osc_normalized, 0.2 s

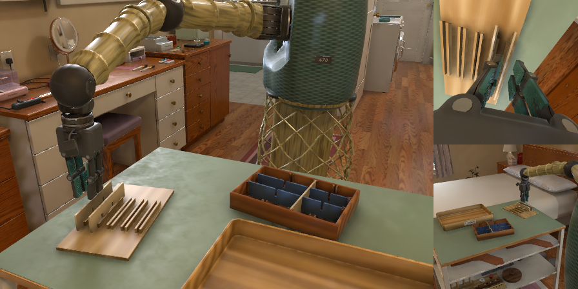R 944 -594 85, 0 0 -100, -13 -99 0, 22. Camera 1672 -229 500, -92 -9 -38, -10 100 -1

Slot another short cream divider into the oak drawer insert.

[-0.002, 0.002, -0.083, 0.011, 0.000, 0.013, 0.61]
